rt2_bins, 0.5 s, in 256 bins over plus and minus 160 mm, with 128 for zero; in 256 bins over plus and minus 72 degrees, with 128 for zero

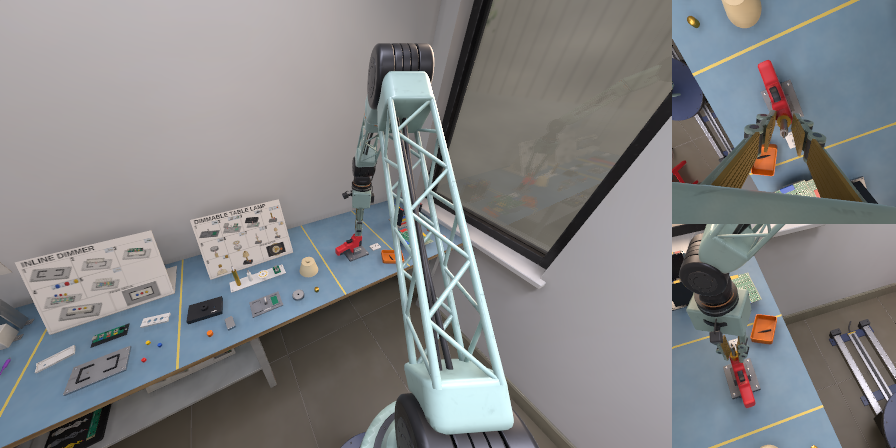R 811 -360 161, 0 0 -100, 86 -51 0, 33. Camera 57 169 866, 71 -38 -59, -47 -88 0

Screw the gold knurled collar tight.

0 128 128 128 128 128 176 255
